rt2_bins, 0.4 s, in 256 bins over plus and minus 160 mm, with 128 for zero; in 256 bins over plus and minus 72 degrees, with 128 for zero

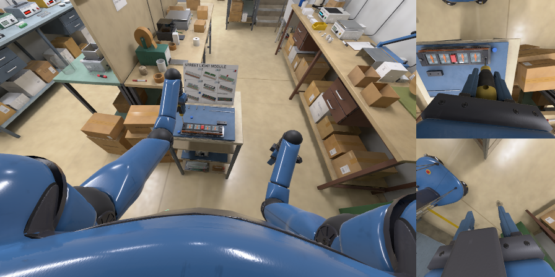R 466 -337 98, 0 0 -100, 83 -56 0, 56. L 679 230 223, -1 0 -100, 21 98 0, 33. Base. Camera 98 6 845, 53 5 -84, 9 -100 0

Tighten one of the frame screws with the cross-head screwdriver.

0 128 128 128 128 128 128 102 128 127 128 128 127 38 253 128 128 128
